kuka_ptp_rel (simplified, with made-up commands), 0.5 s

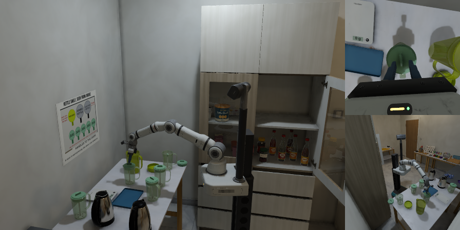R joints 25 63 54 5 52 154, 758 -312 217, 20 -1 -98, -3 -100 1, 34. Torso joints 600. Base. Camera 434 1971 1255, -2 -96 -27, -100 2 -1

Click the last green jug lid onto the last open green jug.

PTP_REL {A1 8.02, A2 -7.59, A3 13.47, A4 3.94, A5 -1.17, A6 -14.34}
